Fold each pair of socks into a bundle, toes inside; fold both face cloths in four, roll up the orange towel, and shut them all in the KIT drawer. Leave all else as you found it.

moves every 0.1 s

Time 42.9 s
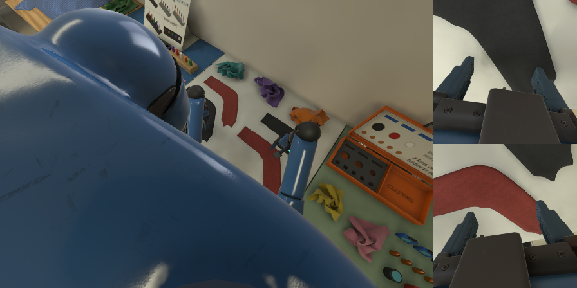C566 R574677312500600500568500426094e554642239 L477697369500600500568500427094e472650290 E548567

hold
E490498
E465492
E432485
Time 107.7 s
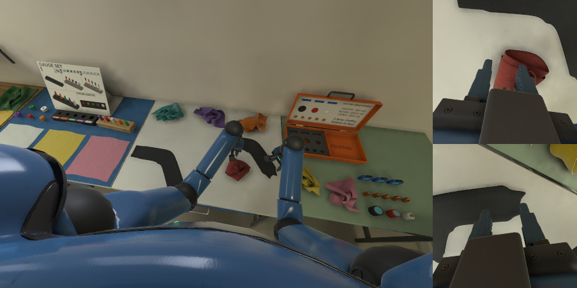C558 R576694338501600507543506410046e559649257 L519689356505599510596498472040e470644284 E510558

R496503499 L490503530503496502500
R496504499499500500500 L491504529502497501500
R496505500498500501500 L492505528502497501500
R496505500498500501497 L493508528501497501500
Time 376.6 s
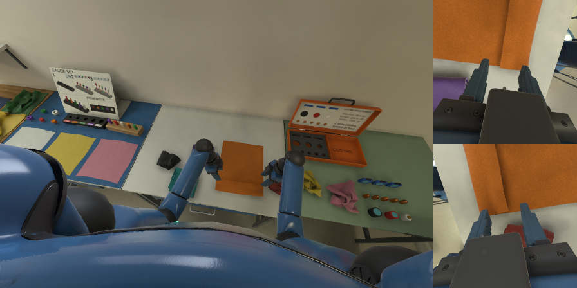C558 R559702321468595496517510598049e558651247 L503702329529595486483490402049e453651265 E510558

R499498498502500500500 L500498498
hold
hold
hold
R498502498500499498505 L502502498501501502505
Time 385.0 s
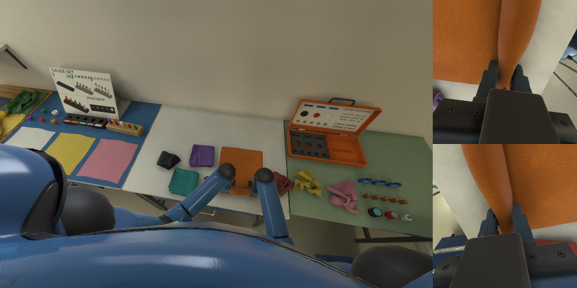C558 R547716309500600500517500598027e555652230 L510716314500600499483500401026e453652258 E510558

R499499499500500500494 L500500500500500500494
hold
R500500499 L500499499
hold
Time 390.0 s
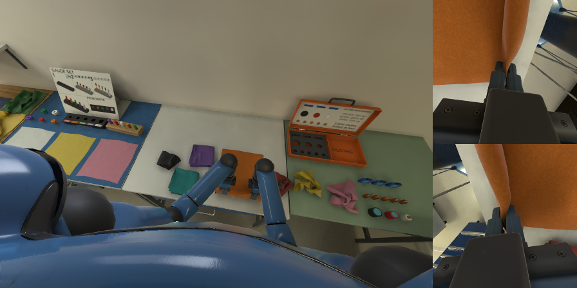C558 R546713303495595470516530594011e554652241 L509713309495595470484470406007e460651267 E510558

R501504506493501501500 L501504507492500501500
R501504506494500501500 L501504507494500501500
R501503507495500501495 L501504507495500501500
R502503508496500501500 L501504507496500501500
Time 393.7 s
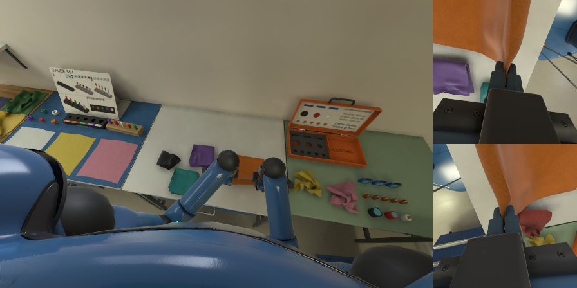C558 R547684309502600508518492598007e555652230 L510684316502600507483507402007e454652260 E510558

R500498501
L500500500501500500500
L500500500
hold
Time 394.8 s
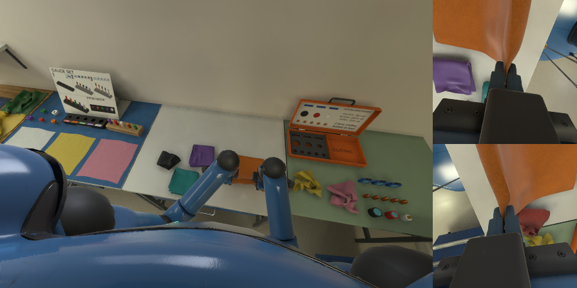C558 R547684309502600509518491598007e555652229 L510684316502600508483508402007e454652260 E510558

R500496501502500500500 L500496501502500500500
R500494501503500499500 L500494501503500500500
R500492502504500499500 L501492502504500499500
R501491503504500499500 L501491503504500499500
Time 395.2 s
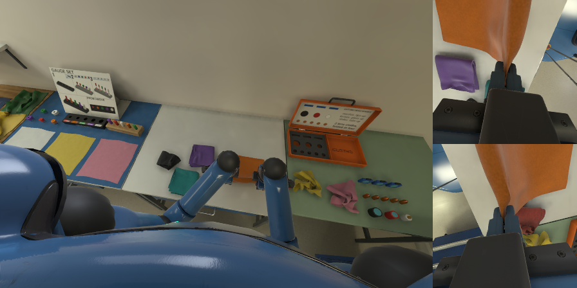C558 R547681310502599513518487598007e555652229 L510681317502599512483513402007e454652259 E510558

R501489504505500499500 L500489503505500499500
R501487505506500499500 L501487504506500499500
R501485505507500499500 L501485506507500499500
R501483506508500499500 L501483507508500499500
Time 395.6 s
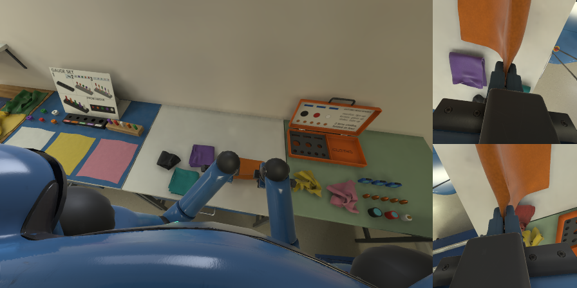C558 R548676312504598521517479596007e555652228 L511676319504598521484521404007e454652259 E510558

R501482508509500498500 L501482508508500499500
R502481510509500498500 L502481510509500498500
R502479512510500498500 L503479512510500498500
R503477513511500498500 L502477513511500498500
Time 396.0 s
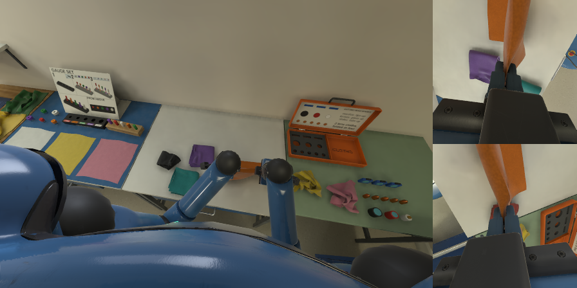C558 R549666317507593536516463592007e555652228 L512666324506593536485536408007e455652259 E510558

R503476515512500498500 L502476515512500498500
R503475516513500498500 L503476516513500498500
R503475517513500498500 L503475517513500498500
R503475518512500498500 L503475518512500498500
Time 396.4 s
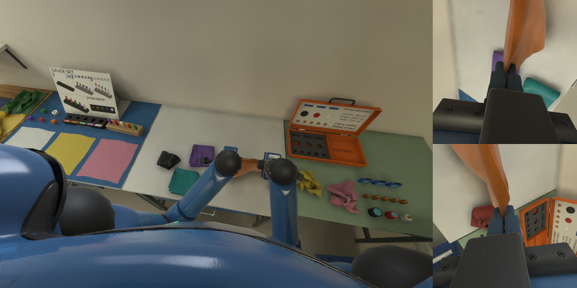C558 R550655325509584553515446583007e555652229 L513655331509585553486553417007e456652260 E510558

R503475520510500498500 L504475520510500498500
R503474522508500498500 L504474522508500499500
R505474524507500499500 L504474524507500499500
R505474526507500499500 L504475526506500499500
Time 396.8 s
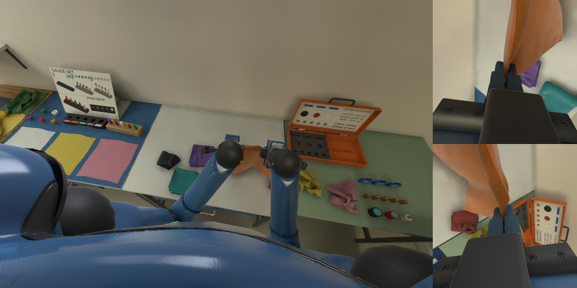C558 R552643334511578562514437576007e554652238 L515643341511578562487563423007e461651265 E510558

R505475528507500499500 L505476528506500499500
R505477529507500499500 L505476529507500499500
R505480530507500498500 L506479530507500499500
R505483530507500498500 L506483530507500498500
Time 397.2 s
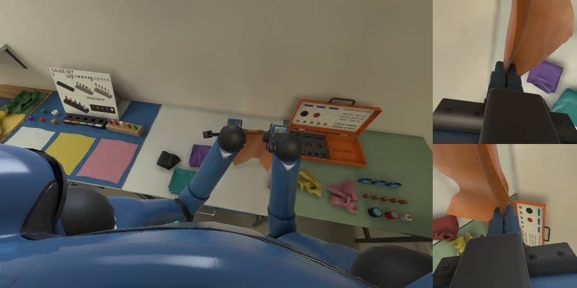C558 R554635346512572569513430570007e553651251 L517635353512572568488569429007e468648273 E510558

R505488530506500499500 L505488529506500498500
R505491530505500499500 L505492529505500499500
R506495529 L505495529
R506497528500500500500 L505497529
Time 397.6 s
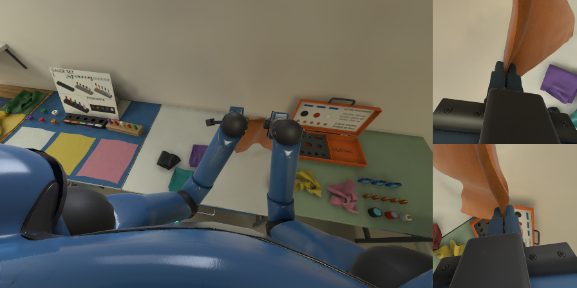C558 R556631359513567573512426566007e553649261 L519631366513568573489574433007e472645280 E510558

R505497527 L505498528499500500500
R504498526 L505498526
R504498524500500500500 L504498524
R504498523 L504498522500500500500
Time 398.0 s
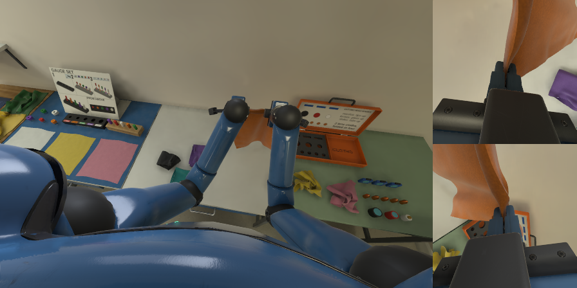C558 R558630373513568572512427567007e553645271 L521630379512569572489573432007e475641287 E510558

R503498521500500500500 L503498521
R503499519 L503499519500500500500
R503499517500500500500 L503499517
R503499515 L503499515500500500500
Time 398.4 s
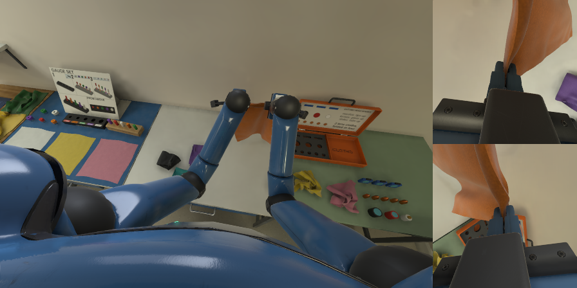C558 R560630380513569571512427568007e553642278 L523630387512569571489572432007e477638293 E510558

R503499513 L502499513
R502499511500500500500 L502499511
R501499508 L502499508500500500500
R501499506 L501499506
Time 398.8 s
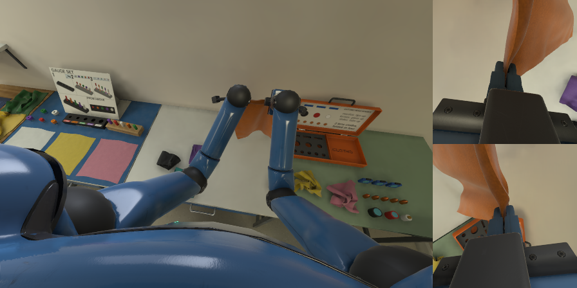C558 R561630386513569571512428568007e554640282 L524630392512570571488572431007e479635297 E510558

R501499504 L500499504
R500499502 L500499503
R500499501
hold
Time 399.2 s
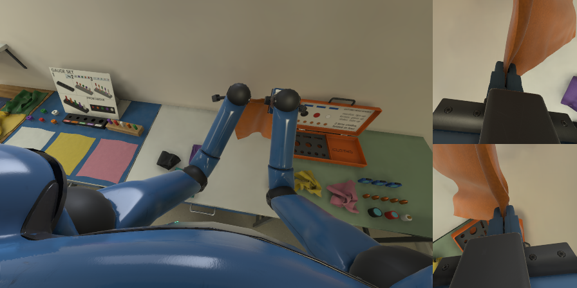C558 R561630387513569571512428568007e554639283 L524630394512569571488572432007e479634298 E510558

hold
hold
hold
hold
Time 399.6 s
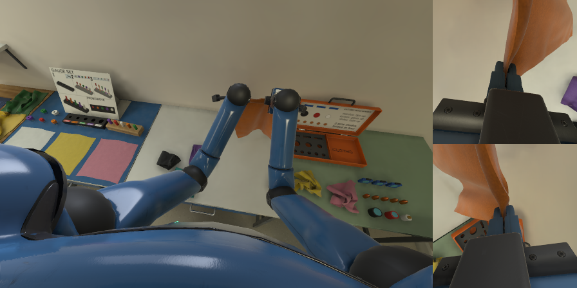C558 R561630387513569571512428568007e554639283 L524630394512569571488572432007e479635298 E510558

hold
hold
hold
R500500499 L500500499
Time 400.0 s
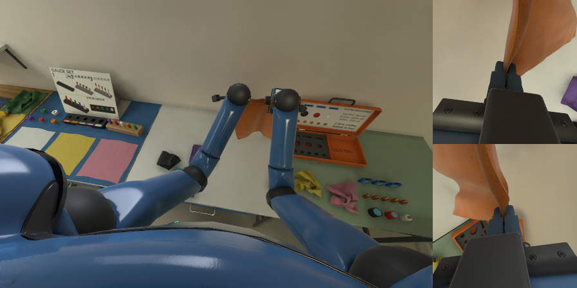C558 R561630387513569571512428568007e554639283 L524630394512569571488572432007e479635298 E510558

R500501499500500500500 L500501499
R500502498 L500502498499500500500
R499503497499500501500 L500503498
R499504497 L499504497
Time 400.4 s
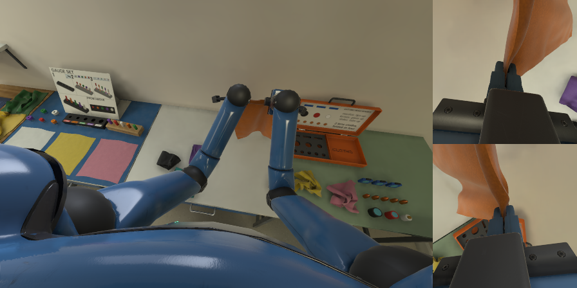C558 R561631386512570570513429569007e554639282 L524631393512570570488571431007e479635297 E510558

R500505497499500500500 L499505496499500500500
R499506495 L499506495
R499507494499500500500 L499508494499500500500
R499509494499500500500 L499509494498500501500
